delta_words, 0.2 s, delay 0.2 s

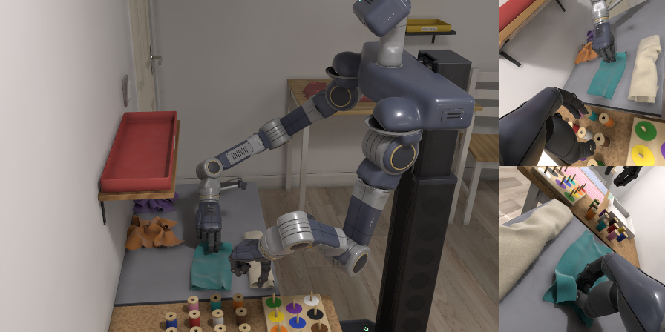R -105 928 1315, -5 100 -5, 9 -4 -99, 0, tips 17 43 121, 23 59 125, 6 57 124, -10 42 56, -22 41 51. L 5 800 1011, -8 100 6, 76 10 -64, 44, tips 15 -17 124, 24 -77 125, 7 -77 125, -10 -40 66, -21 -39 59. Base. Camera 942, 0 44 90, 100 0 0

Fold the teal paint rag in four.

R down 4 near 1 tipaway 0t500511495i499491497m500493497r499502500l500500500 L right 0 open 1t500501500i500501500m500501500r500500500l500500500 B500500500
